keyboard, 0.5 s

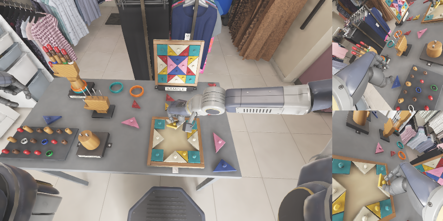R 40 540 318, 0 100 0, -83 0 56, 2, tips 15 35 125, 16 58 126, 7 45 65, -10 42 58, -22 41 52. L -514 396 323, 0 100 0, -60 0 -80, 14, tips 15 -27 124, 15 -68 125, 7 -44 74, -10 -40 66, -21 -39 59. Base. Head 2 55. Camera 616, 0 82 57, 100 0 0

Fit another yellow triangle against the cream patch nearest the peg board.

R> a54 f13 s77 q26 x2 thumb 0 -1 0 index 0 1 0 middle 0 -1 2 little 0 0 1
